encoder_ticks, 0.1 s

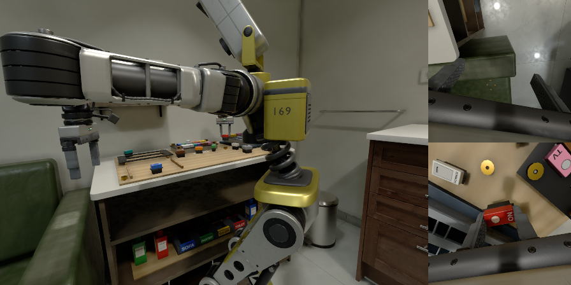R joints 83 79 -83 84 -91 90 -106, 414 -509 894, 0 0 -100, 94 34 0, 43. L joints 103 74 -101 107 -86 91 -107, 403 364 927, 0 0 -100, -65 76 0, 110. Torso joints 358. Base. Camera -172 624 1075, 50 -84 -18, -86 -51 -4
2991,2951,1102,2999,1011,3067,848,43,3223,2889,899,3264,1070,3080,834,110,358,0,0,2048

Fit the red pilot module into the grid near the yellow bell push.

3000,2958,1122,2973,1009,3096,1041,33,3223,2889,899,3264,1070,3079,833,110,358,0,0,2048
